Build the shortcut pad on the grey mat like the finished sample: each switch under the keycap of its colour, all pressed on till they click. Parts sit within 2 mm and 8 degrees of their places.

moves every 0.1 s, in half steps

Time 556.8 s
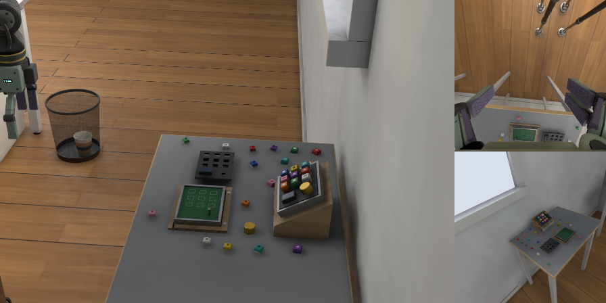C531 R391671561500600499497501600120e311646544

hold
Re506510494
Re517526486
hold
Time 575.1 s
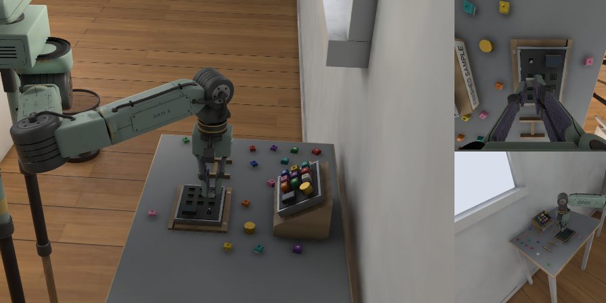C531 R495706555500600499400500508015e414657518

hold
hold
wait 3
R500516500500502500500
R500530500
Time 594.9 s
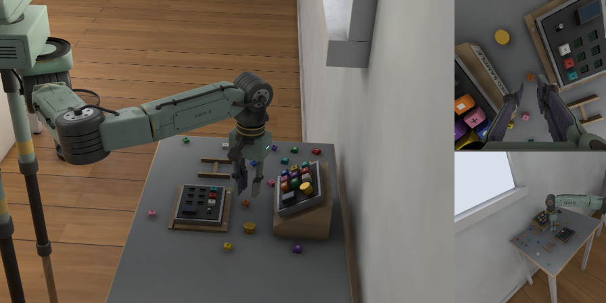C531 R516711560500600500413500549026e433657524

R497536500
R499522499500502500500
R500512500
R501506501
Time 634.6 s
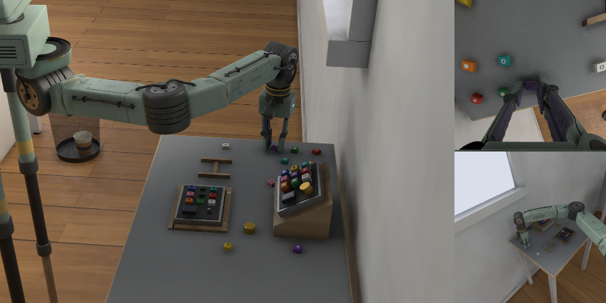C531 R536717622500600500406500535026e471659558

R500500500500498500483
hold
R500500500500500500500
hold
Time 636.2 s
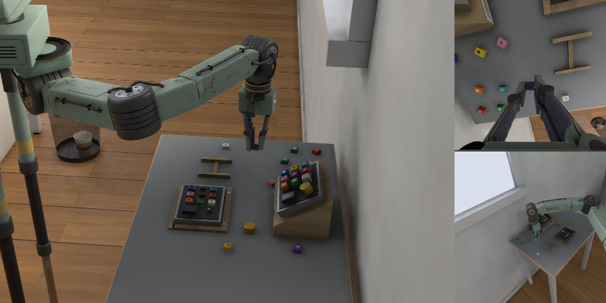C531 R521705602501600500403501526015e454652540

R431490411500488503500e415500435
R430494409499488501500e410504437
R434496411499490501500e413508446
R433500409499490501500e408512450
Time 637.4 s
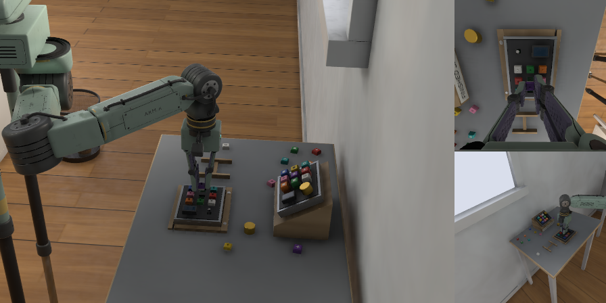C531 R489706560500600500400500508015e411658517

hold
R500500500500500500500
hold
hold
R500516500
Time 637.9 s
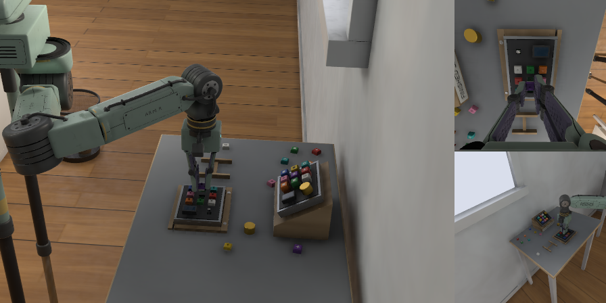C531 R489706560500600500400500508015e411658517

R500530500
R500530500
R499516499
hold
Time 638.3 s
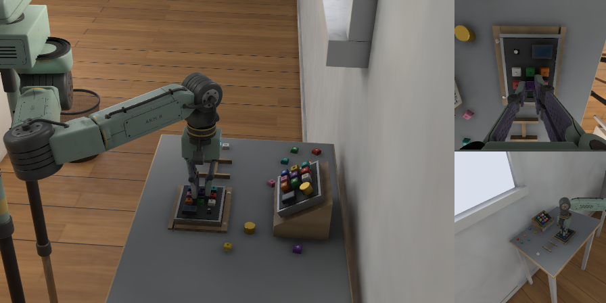C531 R489711560500600500400500508015e410661517

R500502500500500500510
R501502501500500500504
hold
R500500500
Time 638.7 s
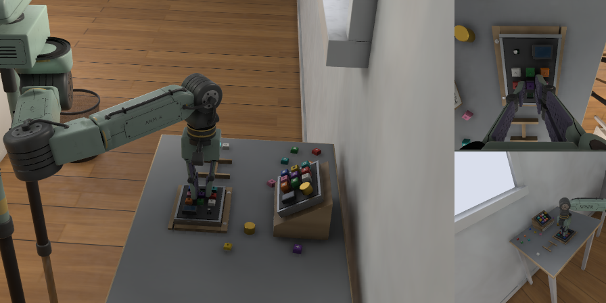C531 R489712560500600500400500508019e411661517

hold
R501496507
R500494514500500500490
R501496513
hold
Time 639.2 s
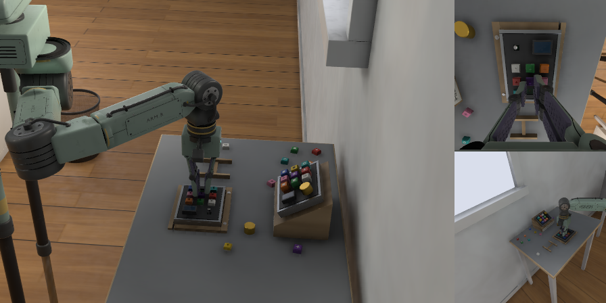C531 R489711562500600500400500508009e412661517

R500500500
hold
R500502500
R500506500
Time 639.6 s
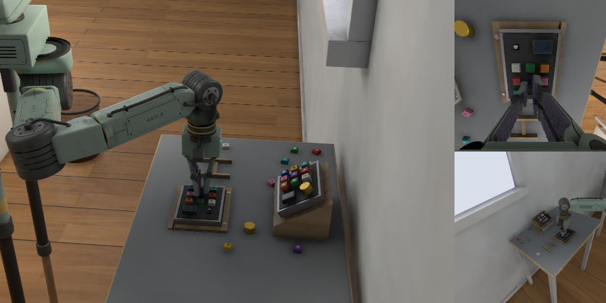C531 R490711562500600500400500508007e412661517

R500514500
R500518500
R500510500
R500502500e497494500
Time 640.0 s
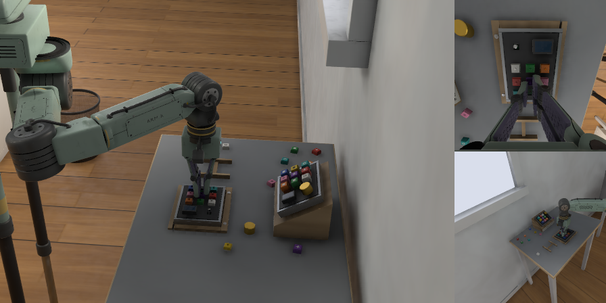C531 R490712562500600500400500508007e412662517

R500498500
hold
hold
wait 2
R500480500
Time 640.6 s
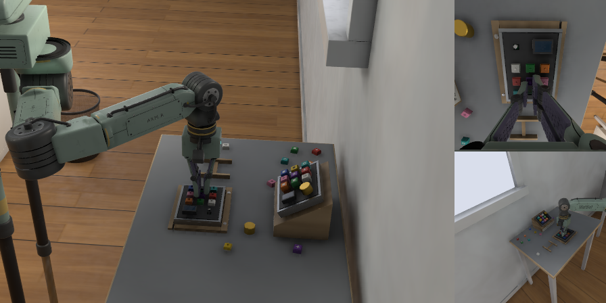C531 R490711562500600500400500508007e412661517

R501464496
R507466476500502500500
R517480449500506500519
R529492421500510500500e494494500
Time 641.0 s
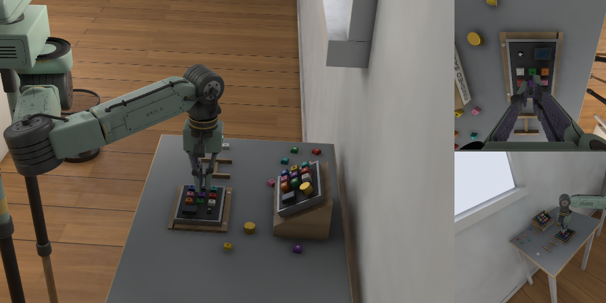C531 R491706557500600500400500509007e411659517

R536496403500510500500e497496500
R539502391500512500500
R539508388500512500500e506506500
R537514393499512499500e513506501
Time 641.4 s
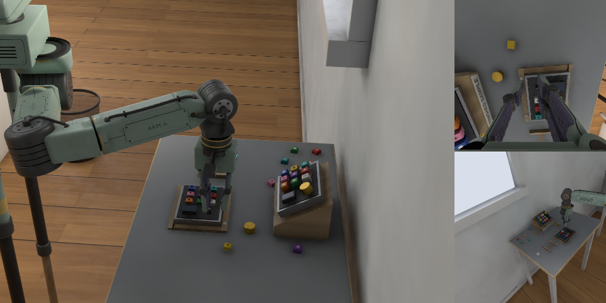C531 R499706536499600501401499517026e412659517

R534518401497512500500e517506503
R526520427497510500500e517508503
R519518448
R510514473499502499500
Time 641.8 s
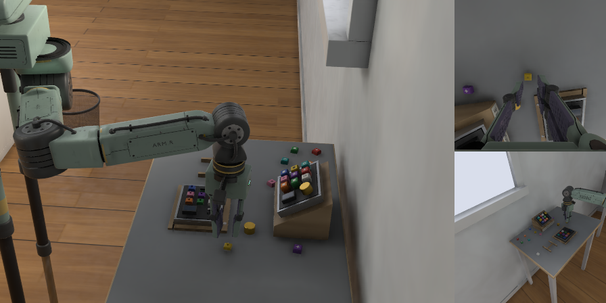C531 R504709520499600501403499524026e415661518

R504508490499502499500
hold
R500502500
hold
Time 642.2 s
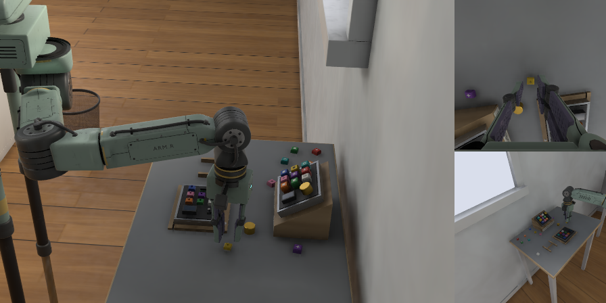C531 R505710519500600500403500524026e415661518

hold
hold
R500516500
R500530500500498500500
R500532500
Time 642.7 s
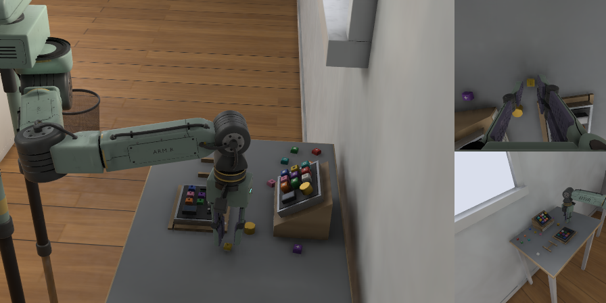C531 R505713519500600500403500524026e415663517

R500522500
R500512500
R500506500
R500502500
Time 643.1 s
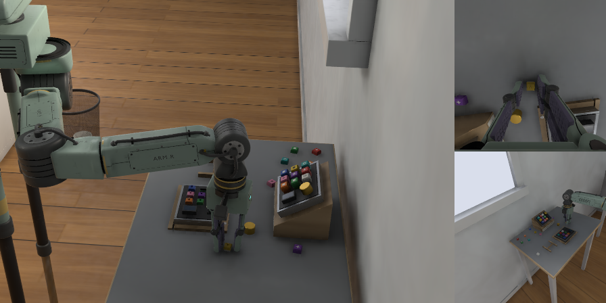C531 R505717519500600500403500524026e415665517

R500500500500500500483
hold
R500500500
hold
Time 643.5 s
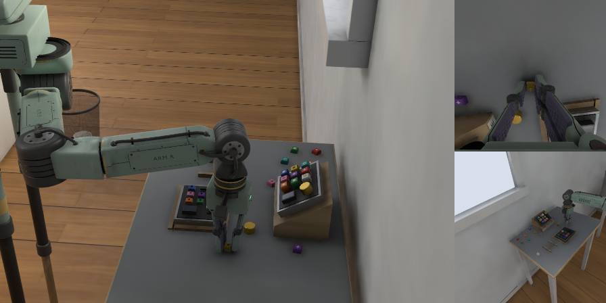C531 R505717519500600500403500524015e415665517

hold
hold
R500500500500500500494
hold
R500496500
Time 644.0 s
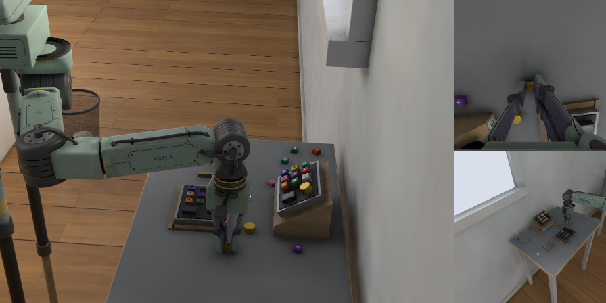C531 R505717519500600500403500524015e415665517

R500482500
R499466504e499480501
R493462518500498500500e496474501
R489466537500496500500
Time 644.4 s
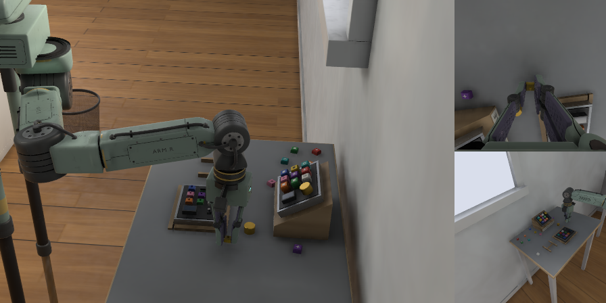C531 R504711520500600500403500523015e415662517

R480468562500494500500
R474468582500492500500
R471472596500490500500e489484500
R470482597501490501500e496484501
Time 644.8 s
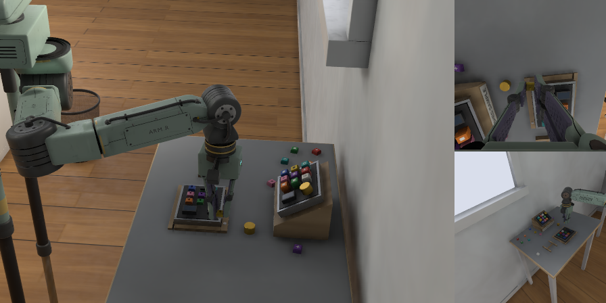C531 R499705536501600499402501518015e412659517

R468490602501490501500e499488501
R467496603501490501500e504494501
R471500599501490501500e510498501
R474506588504492501500e514500503
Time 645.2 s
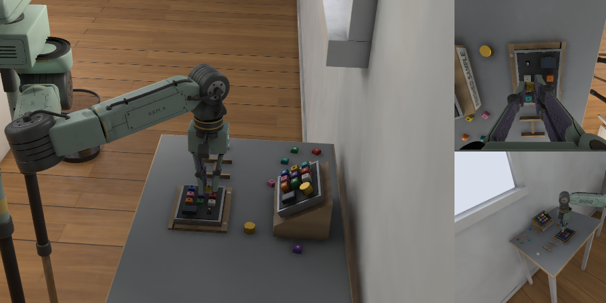C531 R493704556501600499401501511015e412657518

R480510568503494500500e511500503
R486512548501496501500
R493510524
R499508507
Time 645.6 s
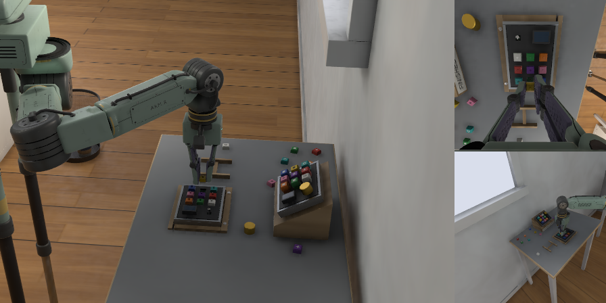C531 R490706567500600500400500508015e415657518

R500504500
hold
hold
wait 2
R500516500
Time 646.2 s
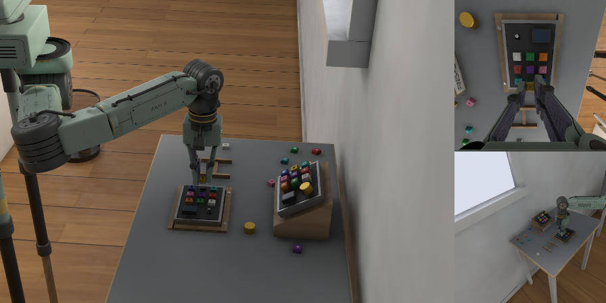C531 R490706567500600500400500508015e415657518

R500530497
R500530497
R501516499
R500506500
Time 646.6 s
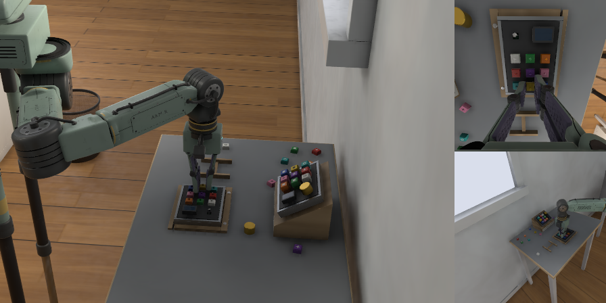C531 R490711566500600500400500508015e414660518

R500502500500500500510
R500500500500500500504
hold
hold
hold
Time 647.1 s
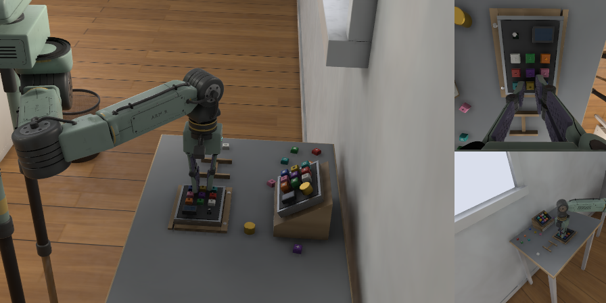C531 R490711566500600500400500508019e414660518

R500498508
R501496516500500500490
R501496513
R500498506
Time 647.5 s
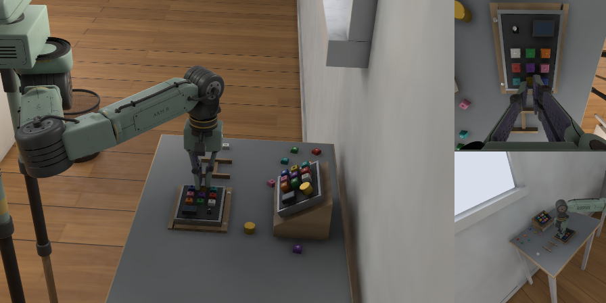C531 R490711568500600500400500508008e416660518

hold
hold
R500502500
R500506500
R500514500
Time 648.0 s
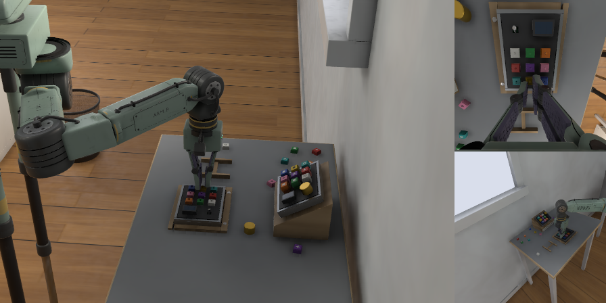C531 R490711568500600500400500508008e416660518

R500518500
R500510500e496498499
R500502500
R500498500
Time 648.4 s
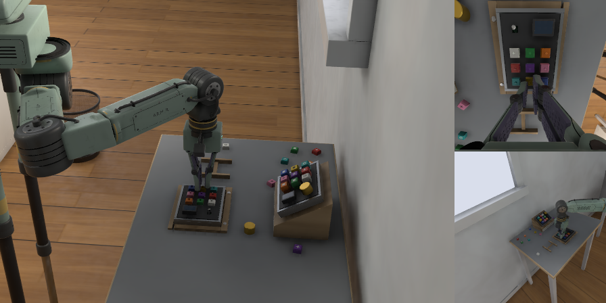C531 R490712568500600500400500508009e416660518

hold
hold
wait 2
R500482500
R501466501
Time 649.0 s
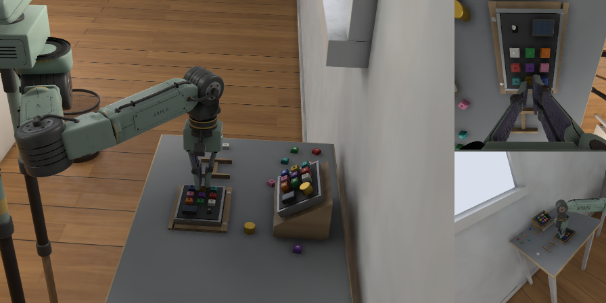C531 R490710569500600500400500508008e416659518

R506468520
R511482542500500500520
R517492568500498500500e551484517
R521494584e564478524
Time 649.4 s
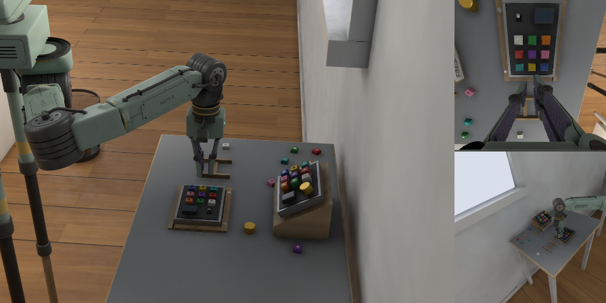C531 R492706576500600500400500508016e422656520

R522496596500498500500e576482531
R524500601e583490539
R524504601500498500500e582490543
R525506599e579488548
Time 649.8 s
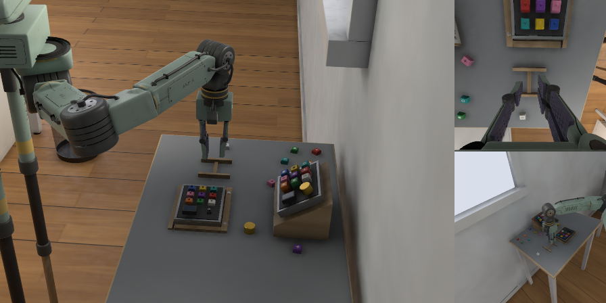C531 R497706596500600499400500506028e438653528

R525508599501498499500e578492553
R524510598503498500500e575498556
R522512593e569502556
R519516582501498499500e559502554
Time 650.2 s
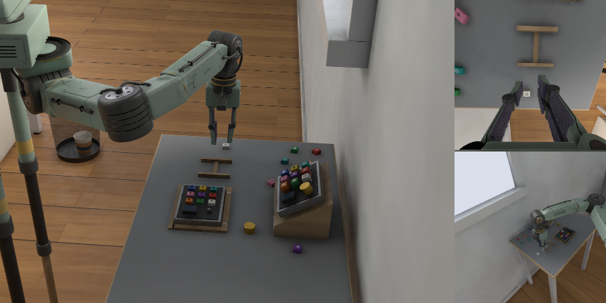C531 R502707616499600500400499505028e454652539

R515516561e542506540
R511514542501498499500e530504530
R506510520
R501508507
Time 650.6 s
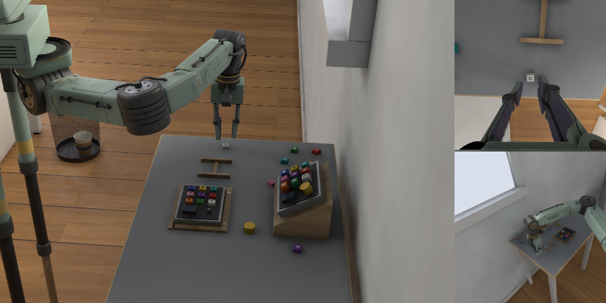C531 R504710626500600500400500504028e461652546

hold
R500502500500500500500
hold
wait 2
R499516499500496500500
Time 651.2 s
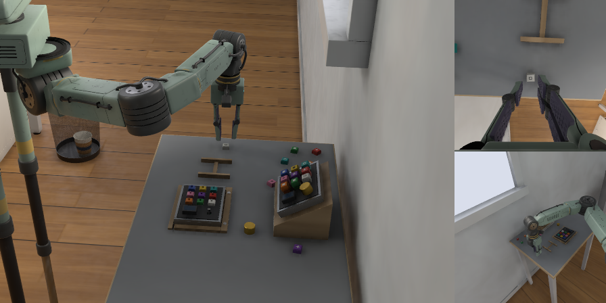C531 R504711626500600500400500504028e461653546

R499530499500494500500
R500534500500494500500
R501524499
R500512500
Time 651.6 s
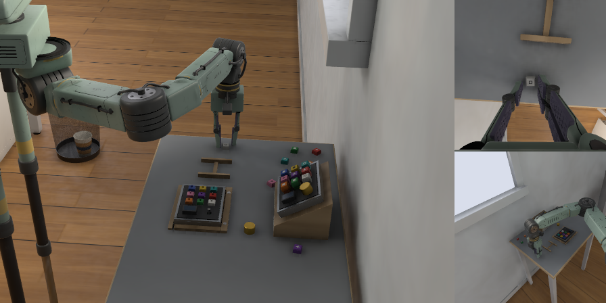C531 R504717626500600500400500500028e461656546

R500506500
hold
hold
R500500500500500500481
